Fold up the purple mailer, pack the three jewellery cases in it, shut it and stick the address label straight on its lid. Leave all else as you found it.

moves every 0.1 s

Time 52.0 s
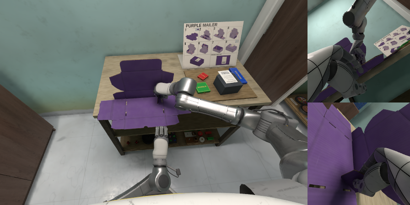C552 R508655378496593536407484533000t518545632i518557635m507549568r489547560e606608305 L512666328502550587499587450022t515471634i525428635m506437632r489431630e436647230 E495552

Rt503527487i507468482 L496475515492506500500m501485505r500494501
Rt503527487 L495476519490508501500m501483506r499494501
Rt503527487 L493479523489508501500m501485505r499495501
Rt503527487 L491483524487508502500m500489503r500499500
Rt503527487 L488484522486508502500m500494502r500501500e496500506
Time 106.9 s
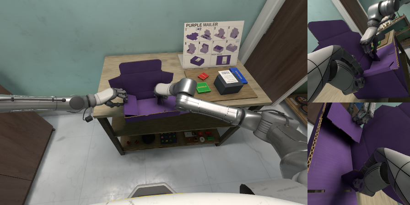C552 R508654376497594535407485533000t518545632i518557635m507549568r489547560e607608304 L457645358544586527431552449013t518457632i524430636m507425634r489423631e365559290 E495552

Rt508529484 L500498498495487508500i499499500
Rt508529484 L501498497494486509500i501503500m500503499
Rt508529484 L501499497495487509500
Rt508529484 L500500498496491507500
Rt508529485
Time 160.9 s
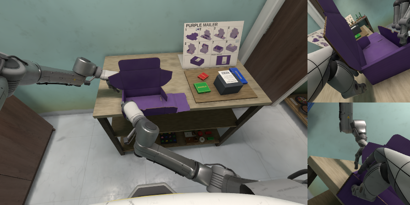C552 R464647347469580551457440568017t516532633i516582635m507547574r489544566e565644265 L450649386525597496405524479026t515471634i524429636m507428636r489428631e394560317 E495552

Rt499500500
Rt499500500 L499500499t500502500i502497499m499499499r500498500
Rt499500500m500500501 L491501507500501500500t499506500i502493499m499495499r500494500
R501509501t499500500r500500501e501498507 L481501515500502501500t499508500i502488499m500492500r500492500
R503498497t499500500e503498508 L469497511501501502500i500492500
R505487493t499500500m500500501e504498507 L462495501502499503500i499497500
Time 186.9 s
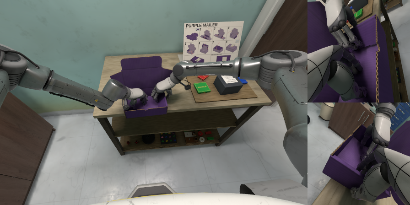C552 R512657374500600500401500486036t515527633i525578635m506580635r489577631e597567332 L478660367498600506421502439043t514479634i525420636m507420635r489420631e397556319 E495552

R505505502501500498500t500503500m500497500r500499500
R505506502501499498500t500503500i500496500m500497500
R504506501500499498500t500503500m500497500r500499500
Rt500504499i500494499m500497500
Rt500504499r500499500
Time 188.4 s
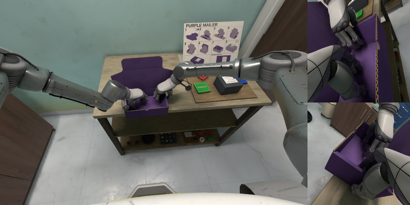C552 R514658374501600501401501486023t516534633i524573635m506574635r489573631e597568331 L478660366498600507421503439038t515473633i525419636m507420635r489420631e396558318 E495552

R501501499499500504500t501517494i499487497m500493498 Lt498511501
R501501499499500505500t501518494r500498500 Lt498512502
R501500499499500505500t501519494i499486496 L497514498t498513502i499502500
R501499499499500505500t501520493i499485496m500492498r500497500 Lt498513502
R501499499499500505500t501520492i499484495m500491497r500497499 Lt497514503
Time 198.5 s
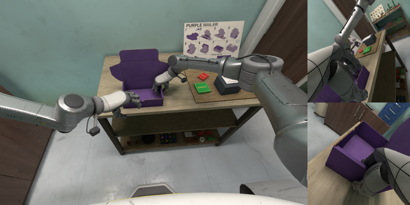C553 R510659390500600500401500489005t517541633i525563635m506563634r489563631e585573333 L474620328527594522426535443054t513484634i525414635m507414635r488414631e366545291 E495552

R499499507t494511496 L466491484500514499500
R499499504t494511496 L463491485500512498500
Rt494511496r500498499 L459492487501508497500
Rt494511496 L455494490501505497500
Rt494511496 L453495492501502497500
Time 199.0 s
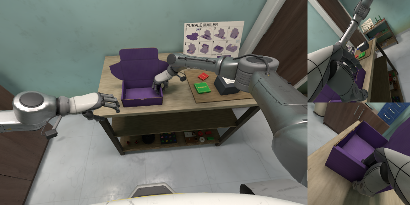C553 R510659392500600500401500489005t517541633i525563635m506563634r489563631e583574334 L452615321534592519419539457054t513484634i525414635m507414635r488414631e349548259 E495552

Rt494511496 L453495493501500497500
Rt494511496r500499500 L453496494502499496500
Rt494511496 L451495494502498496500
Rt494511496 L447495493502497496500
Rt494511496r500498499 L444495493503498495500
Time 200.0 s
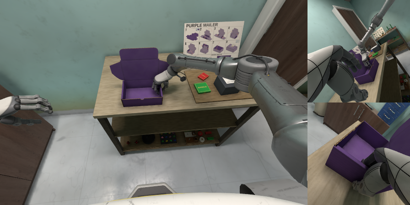C553 R510659392500600500401500489005t517541633i525563635m506563634r489563631e583574334 L392608314548583529429556457054t513484634i525414635m507414635r488414631e347537218 E495552

Rt494511496 L461495493501498497500
Rt494511496r500498499 L485497496500499499500
Rt494511496
Rt494511496
Rt494511496
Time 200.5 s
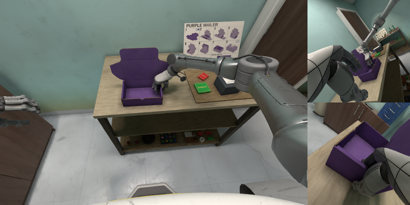C553 R510660392500600500401500489005t517541633i525563635m506562634r489562631e583574334 L386608313549582530431558456054t513484634i525414635m507414635r488414631e347535217 E495552

Rt494511496
Rt494511496
R501498498t494511496 L502498497
Rt494511496 L502497496
R502498498t494511496r500499500
Rt494511496
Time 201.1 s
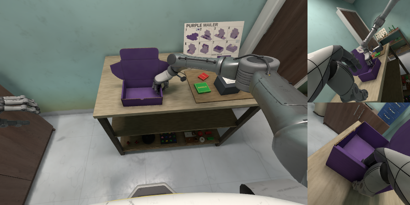C553 R510659392500600500401500489005t517541633i525563635m506562634r489562631e583573334 L386608313549582530431557456054t513484634i525414635m507414635r488414631e348534217 E495552

Rt494511496
Rt496508497i499497499m500496498
R501499499500500500500t499502500i500499500m500499500r500499500
Rt500499500i500501500m500501500r500501500
hold
Ri500501500m500501500r500502500
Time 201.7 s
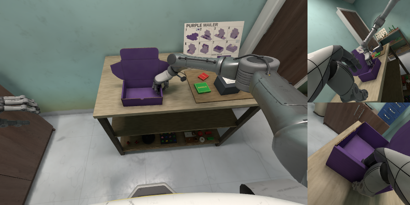C553 R510659392500600500401500489008t517539633i525564635m506564634r489563631e584573334 L386608313549582530431558456054t513484634i525414635m507414635r488414631e348534217 E495552

Rt500499500i500501500m500501500r500502500
Rt500497500i500503500m500503500r500504500
Rt499491500i500508500m500508500r500508500
Rt498489501i500509500m500510501r500510500
hold
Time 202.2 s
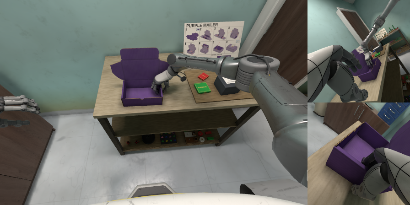C553 R510659392500600500401500489026t515530634i525573636m506573635r489573631e584573334 L386608313549582530431558456054t513484634i525414635m507414635r488414631e348534217 E495552

Rt499495501
hold
Rt500499500
Rt500499500
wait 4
R501496499
R500483499e501489503
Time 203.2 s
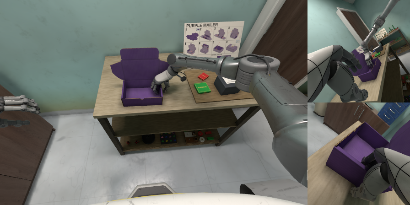C553 R510659392500600500401500489032t515527634i525574636m506575635r489575631e584573334 L386608313549582530431558456054t513484634i525414635m507414635r488414631e348534217 E495552

R501470499e506479504
R501465499
R501465498
R502465497500501500500
R505466493499503501500
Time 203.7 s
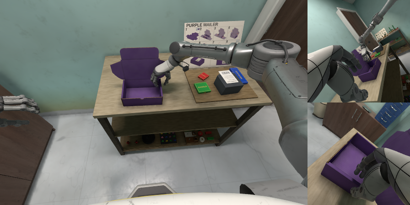C553 R510641392500600501400501490032t515527634i525574636m506575635r489575631e590561335 L386607313549582530431558456054t513484634i525414635m507414635r488414631e348533218 E495552

R512467483499507503500e528475492
R519469474500511504500 L502498498
R525470468500513505500
R528472465500514505500
R531474466500514505500
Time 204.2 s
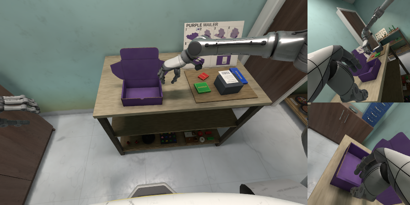C553 R520624379494600502401494511032t515527634i525574636m506575635r489575631e612545325 L386607313549582530431558456054t513484634i525414635m507414635r488414631e347534218 E495552

R533476469500514505500
R537479471500513505500e539478462
R540479472501512505500e537479458
R541480474501512504500
R537482476500511504500
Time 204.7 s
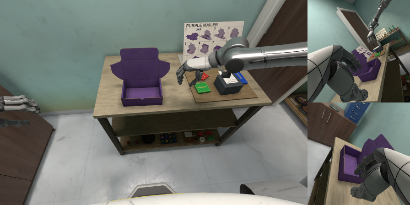C553 R540612364486599507408485535032t515527634i525574636m506575635r489575631e635533302 L385607313549582530431558456054t513484634i525414635m507414635r488414631e347534218 E495552

R522490485
hold
R500501501500500500500
hold
hold
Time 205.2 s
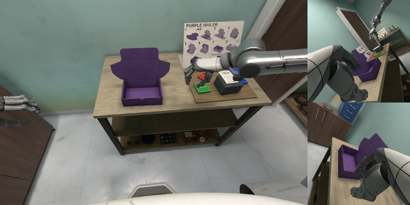C553 R545609360484598507410483540032t515527634i525574636m506575635r489575631e639531295 L385607313549582530431557456054t513484634i525414635m507414635r488414631e347534218 E495552

hold
hold
hold
R501500499
hold
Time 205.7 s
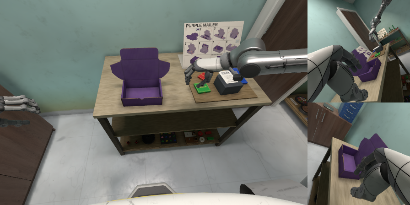C552 R545609360484598507410483540032t515527634i525574636m506575635r489575631e639531295 L385607313549582530431557456054t513484634i525414635m507414635r488414631e347534218 E495552

hold
hold
Lt500501500i500498501m500502500
Lt499507501i498492502m499513495r500508498
Lt498512501i495482501m499528477r499525486
Lt496521500i494481500m499534458r500542461
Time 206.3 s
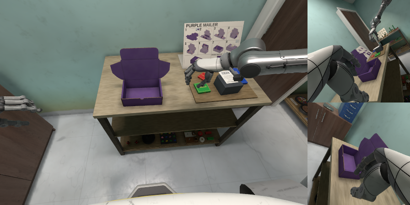C552 R546609360484598507410483540032t515527634i525574636m506575635r489575631e639531295 L385607313549582530431557456058t511493635i522401637m506436621r488431623e347534218 E495552

Lt498515499i494483497m501524455r500533451
Lt498512498i496492498m500511469r502517461
Lt499507498i497495498m501503486r501503481
Lt499505499m500501495r501501493
Li500499500r500500494
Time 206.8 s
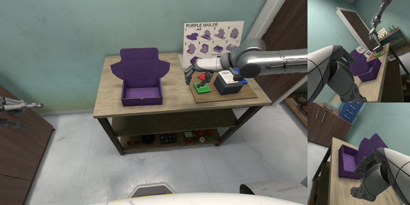C552 R546609360484598507410483540032t515527634i525574636m506575635r489575631e639531295 L385607313549582530431557456074t509510633i516388634m506453581r489458575e347534218 E495552

Lr500499495
B502498500
B507492500
B515483500
B523473500
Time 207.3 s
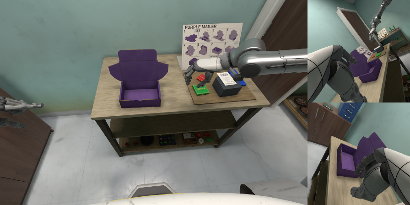C552 R546609361485599508410483540032t515527634i525574636m506575635r489575631e639531295 L386608314549582531431558457074t509510633i517388634m506453581r489457571e348534218 E495552

B530465501
B535459501
B539454500
B540452500
B540453500
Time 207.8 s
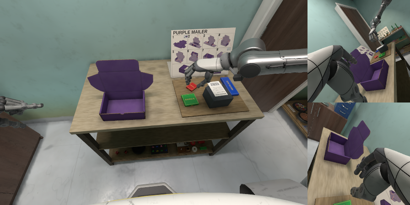C553 R546610360484598507410483540032t515527634i525574636m506575635r489575631e636531293 L385607313549582530431557456074t509510633i517388634m506453581r489457571e345534215 E495552

B538456500
B534461500
B528467500
B521476500
B513485501
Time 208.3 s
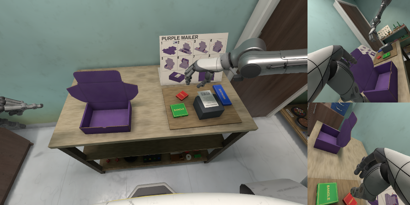C553 R545610359484598507410482540032t515527634i525574636m506575635r489575631e637531293 L385607312548582530430557456074t509510633i517388634m506453581r489457571e345534216 E495552

hold
hold
hold
hold
hold
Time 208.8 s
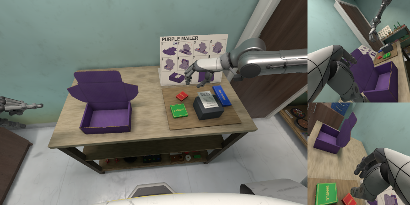C552 R546609360484598508410483540032t515527634i525574636m506575635r489575631e639531295 L386607313549582531431558456074t509510633i517388634m506453581r489457571e348534218 E495552

hold
hold
hold
hold
hold
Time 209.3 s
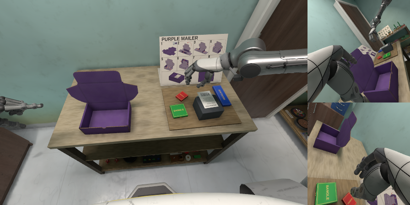C552 R546609360484598508410483540032t515527634i525574636m506575635r489575631e639531295 L386607313549582530431558456074t509510633i517388634m506453581r489457571e347534218 E495552

E501502
E506509
E510517
E510516
hold
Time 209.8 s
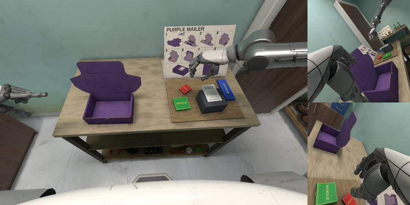C556 R550608359485598508411483543032t515527634i525574636m506575635r489575631e641530291 L388606318550582529429558459074t509510633i517388634m506453581r489457571e347533224 E497556

hold
hold
hold
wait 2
R497509497500495498500 L499498505499502496500t501497501i500501500
R494519496500489497500t499497500i500504500m500504500r500504500 L499497513498504492500t501494501i500504501
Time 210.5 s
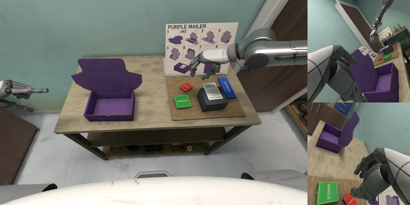C556 R550610359485599508410484541032t515527634i525574636m506575635r489575631e641530292 L388606320552581527430559460073t509510633i517388634m506453581r489457571e346536226 E497556

R492524497499487496500t499493500i500507500m500507500r500507500 L500498518498505491500t502491501i500507501
R490528496499484495500t498490500i500510500m500510500r500510500 L500499520497505489500t502490500i500509501
R489532494499481495500t498489500i500511500m500511500r500511500 L501498523497506487500t502490500i500510500
R488535493499480495500t498489500i500511500m500511500r500511500 L501498525497507486500t502490500i500510500
R488536493499480494500t498489499i500511500m500511500r500511500e479523529 L501498526497507486500t502490500i500510500
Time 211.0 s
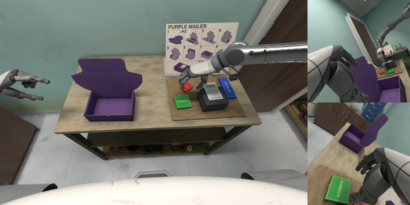C556 R544629356493600502400493506061t512512635i525590636m506590635r489591631e634540304 L389605333574566515442573464049t511494634i517403635m506453581r489457571e346561237 E497556

R488535493499480494500t498489499i500511500m500511500r500511500e478522527 L501499526496507486500t502490500i500511500
R489533493499481494500t498489500i500511500m500511500r500511500 L501499525496507486500t500499500i500502500
R493521495499488496500t498489500i500511500m500511500r500511500 L502498525497507486500t500494500i500506500m500500498r500500499
Rt498489500i499511500m500511500r500510500 L502497525497507486500t500499500i499502500m500500499r500500501
Rr500507500 L502498525497507486500t501497500i500505500r500500501
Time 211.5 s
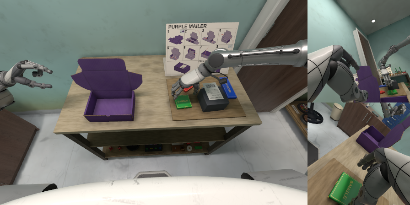C556 R541640353500600500401500484097t509495634i525608636m506607636r489608631e626548313 L390603346590543499459585466037t513486634i516413636m506453579r489457571e354580260 E497556

R502499498r500504500 L502498523497506487500t500502500i500501500m500500501r500500501
L503499515498504492500t500496500i501506500m501500500r500500499
Lt500502500i500501500m500500501
Lt500498500
hold
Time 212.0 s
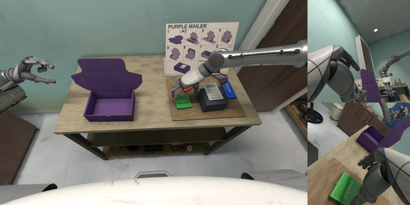C556 R540640353500600500401500484101t509493634i524610636m506610635r489610631e626548313 L390603352594534494466588466035t513485634i516415636m506453580r489457571e362587272 E497556

R501500499i500501500m500499500r500499500 Lr500500501
R501510500t500503500i500497500m500497500r500497500
R500520499i500498500
R500524499
R500523499501501500500e493514505
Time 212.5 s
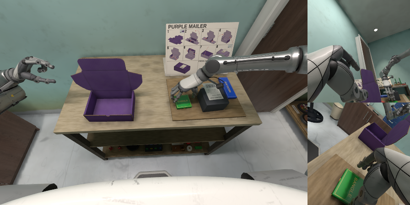C556 R540649353500600500401500484093t510496634i524603637m506607635r489607631e624553314 L390603352594534494466588466034t513484634i516415636m506453581r489457572e362587272 E497556

R501520498i501504498e494512504
R501517499i501507498e495512503
R501515498t500505501i501506499m500499500e495512503
R501512499t500500499i500508498m500500499e495510503
R500506499t500499500i500502499m500500499e497506502
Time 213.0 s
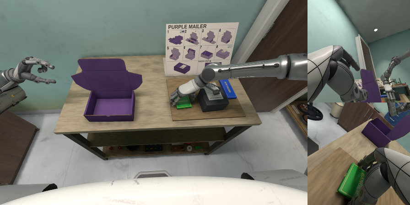C556 R540657353500600500401500485093t510498634i525609636m507606635r489607631e622558315 L390603352594534494466588466034t513484634i516415636m506453581r489457572e362587272 E497556

R500501499i500498499m500501500e497504502
R501501499500500500500m500501501e497503502
Re498500502
hold
hold
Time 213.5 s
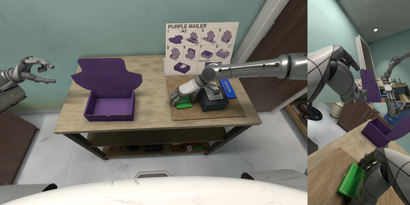C556 R540657353499600500401499485095t510495634i525607635m507606635r489607631e622558315 L390603352594534494466588466034t513484634i516415636m506453581r489457572e361587272 E497556

Ri500497501m500498501r500499500
Rt501504500i500494501m500494501r500495500
Ri500494500
Rr500495500
Rt501503500i500497500r500495500
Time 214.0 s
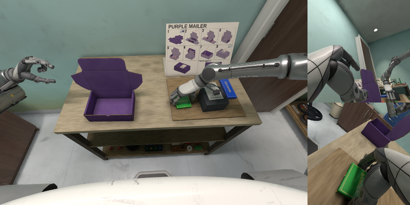C556 R540657353499600500401499485087t510499634i525600635m507605635r489602631e622558315 L390603352594534494466588466034t513484634i516415636m506453581r489457572e362587272 E497556

Rt501504500i500495500r500495500
Ri500495500r500495500
Rt500499500i500501500r500495500
Rr500501500
hold
Rt500510501i500494500m499497500r500499500
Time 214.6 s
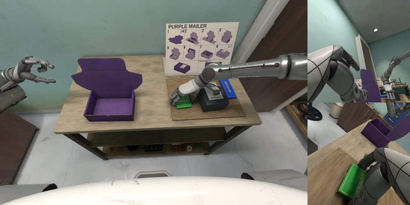C556 R540657353499600500401499485088t510498634i525600636m507605635r489599631e622558315 L390603352594534494466588466034t513484634i516415636m506453581r489457572e362587272 E497556

Rt501521501i499488500m499494500
Rt501530499i499483500m499491500r500496500
Rt501528499r500496500
Rt501527499i499483500m500491500r500495500
Rt501526499i499482500
Rt500526499m500494501
Rt500526499m500496501
Rt500526499
Rt500526499
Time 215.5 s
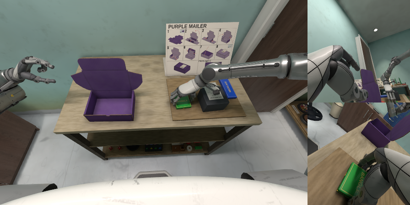C556 R540657353499600500401499485080t511503634i525598635m506600635r489599631e622558315 L390603352594534494466588466034t513484634i516415636m506453581r489457572e362587272 E497556

Rt500526499
Rt500526499
R501499499t500526499
R501488499t500526499
R501474498t500526499
R497466497t500526499
R491466495500501500500t499526499
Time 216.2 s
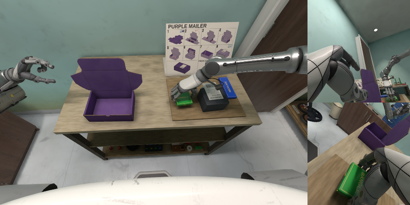C556 R539648353500600500401500485080t511503634i525598635m506599636r489599631e624552314 L390603352594534494466588466034t513484634i516415636m506453581r489457572e361587272 E497556

R478472490500502500500t499526499m501497500r500494500e493483507
R464477485500502500500t499526499e485484514
R453480482500503500500t499526499
R449481480500503500500t499526499
R448482480500503501500t499526499
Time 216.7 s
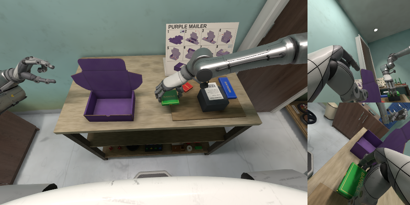C556 R516635344501600500401501490080t511503634i525598635m507599636r489599631e617545321 L390603352594534494466588466034t513484634i516415636m506453581r489457572e362587272 E497556

R448485482500503501500t499526499
R449489486500503501500t499526499
R449493491t499526499
R449496496500502501500t499526499
R450498500t499526499
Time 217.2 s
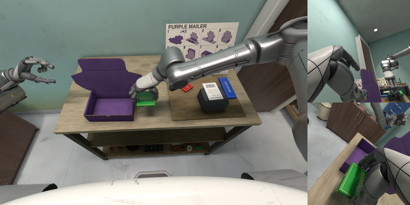C556 R488630339501600500400501494080t511503634i525598635m507599636r489599631e598552331 L390603352594534494466588466034t513484634i516415636m506453581r489457572e362587272 E497556

R451500502t499526499e455512516
R450501503501501501500t499526499e453510514
R450501504t499526499e453510511
R451501504500501501500t499526499e453511508
R451502504t499526499e450508506
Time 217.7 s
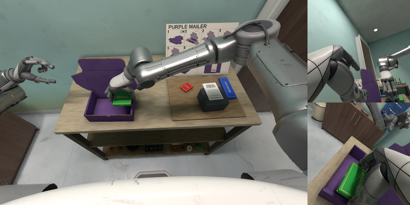C556 R460632341501600499400501496080t511503634i525598635m507599636r489599631e572557338 L390603352594534494466588466034t513484634i516415636m506453581r489457572e362587272 E497556

R450502504501501501500t498526499e450507503
R450501504t498526499e450507500
R453501504501501501500t498526499e451505498
R470500502t498526499
Rt498526499
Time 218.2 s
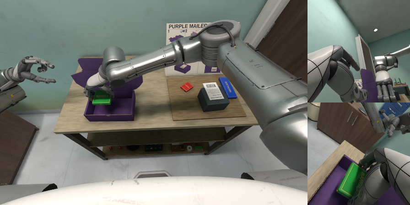C556 R438632342501600500400501497080t511503634i525598635m507599636r489599631e549558338 L391603352594534494466588466034t513484634i516415636m506453581r489457572e362586272 E497556

Rt498526499
R503499500t498526499
R501501499t498526499
R500511499t498526499
R500523499t498526499
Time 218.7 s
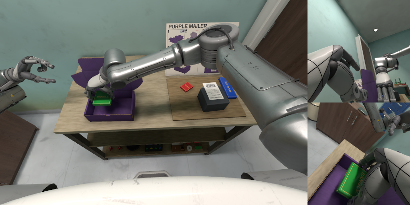C556 R438636343500600500400500497080t511503634i525598635m507599636r489599631e548560338 L391603352594534494466588466034t513484634i516415636m506453581r489457572e362586272 E497556

R501529499t498526499
R502529500t498526499
R502528499t498526499
R501528498t498526499
R501525499t498526499
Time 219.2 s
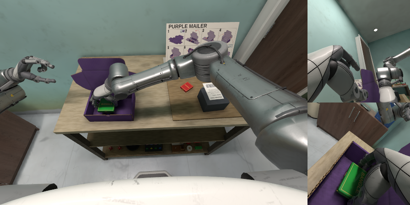C556 R438652343500600500400500497080t511503634i525598635m507599636r489599631e546572335 L391603352594534494466588466034t513484634i516415636m506453581r489457572e362586272 E497556

R501520499t498526499
R502515499t498526499
R502510499t498526499
R501505498t498526499
Rt498526499
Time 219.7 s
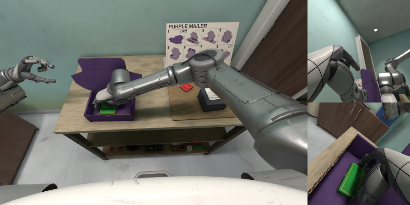C556 R438658343500600500400500497080t511503634i525598635m507599635r489598631e545577333 L391602352594534494466588466034t513484634i516415636m506453581r489457572e362586272 E497556

Rt498526499
Rt498526499
R501500499t498521499i499485500m500498500r500495500
Rt499508500i500495500m500499500r500498500
Rt500499500i500501500m500501500r500501500
hold
Ri500501500m500502500r500501500
Rt500501500i500501500r500502500
Rt500499500i500503500m500504500r500503500
Rt500497500i500503500m500506500r500504500
Rm500507501
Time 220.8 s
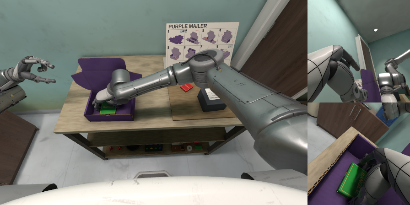C556 R438659343500600500400500497087t510499634i525602635m507601635r489602631e545577333 L391603352594534494466588466034t513484634i516415636m506453581r489457572e362586272 E497556

Rt500499500
Rt500501500i500501500m500504501
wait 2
Rt500501500
R501499498
R501487498e497488503
R501472499
